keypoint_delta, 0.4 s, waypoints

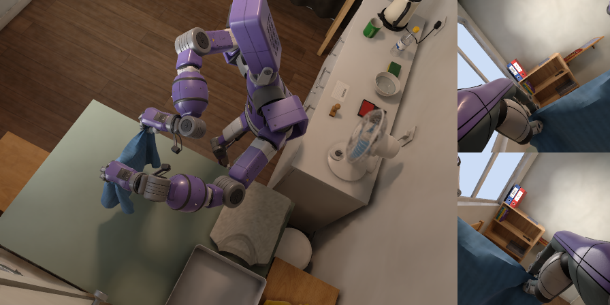R -100 1195 595, -34 93 16, -84 -37 39, 1, tips 17 32 124, 22 49 125, 4 48 126, -13 47 122. L -183 1195 416, -34 93 16, 84 38 -39, 0, tips 20 -44 121, 26 -60 126, 4 -59 126, -13 -53 122. Base. Camera 2426, 15 91 40, 99 -16 0

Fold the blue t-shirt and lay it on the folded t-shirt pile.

R501499504492498499499501495t503534485i497479489m502487493r500500500 L507498501493499500501502496t499477487i494522491m501511494r500501500 B500500500
